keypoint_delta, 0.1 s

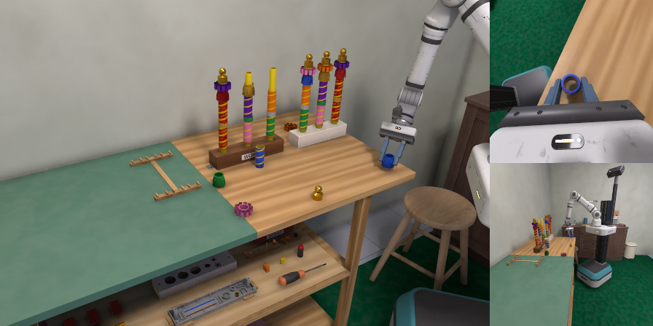R 490 727 1283, -33 79 -52, -84 0 54, 37. Base. Camera 1547, 1 50 86, 100 -1 0

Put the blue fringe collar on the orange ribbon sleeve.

R477454507493502507512505500 B500500500
